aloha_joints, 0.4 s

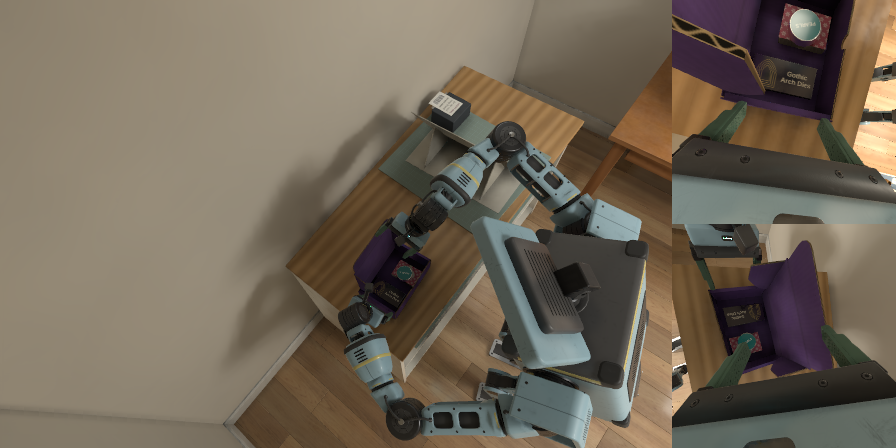R joints 132 31 -98 105 81 -65 -4, 555 -58 269, 48 26 -84, 88 -18 44, 100. L joints 92 30 -71 77 94 -79 -59, 560 105 78, -9 -46 -88, -98 19 0, 100. Torso joints 438. Base. Camera 307 429 1562, 31 -34 -89, -90 -41 -16
[1.601, 0.522, -1.239, 1.352, 1.643, -1.371, -1.029, 0.91, 2.305, 0.537, -1.709, 1.838, 1.421, -1.141, -0.070, 0.91, 0.438, 0.000, 0.000, 0.000]

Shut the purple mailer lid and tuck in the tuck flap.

[1.596, 0.519, -1.249, 1.353, 1.626, -1.363, -1.027, 0.91, 2.235, 0.493, -1.708, 1.655, 1.427, -1.099, -0.228, 0.91, 0.438, 0.000, 0.000, 0.000]
